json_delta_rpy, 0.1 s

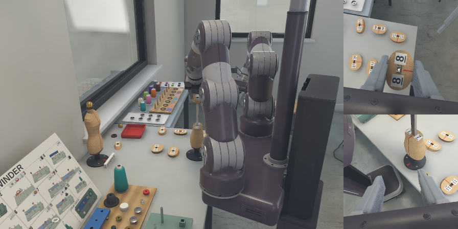R 233 -376 223, 20 73 -65, 96 -28 -2, 60. L 329 -232 299, 19 -55 -82, -96 -29 -3, 45. Base. Camera -178 877 756, 46 -79 -41, -87 -49 -3

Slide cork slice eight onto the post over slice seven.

{"left": {"position": {"x": -0.1, "y": 0.5, "z": -8.5}, "grip": 0.37}}
